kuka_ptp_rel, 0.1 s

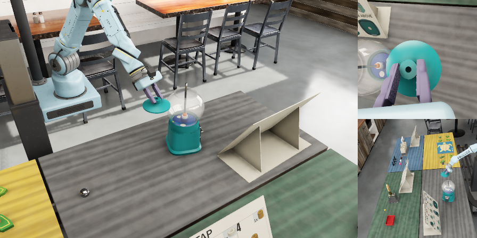R joints 57 28 -26 98 -125 -24 -41, 228 -608 306, 22 -63 -75, -94 -34 0, 28. Torso joints 520. Base. Camera -202 -1424 879, 45 68 -58, 84 -53 3

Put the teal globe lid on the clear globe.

PTP_REL {A1 -1.49, A2 -0.46, A3 -0.83, A4 -2.12, A5 -1.08, A6 -3.21, A7 2.23}
GRIP(0.0)
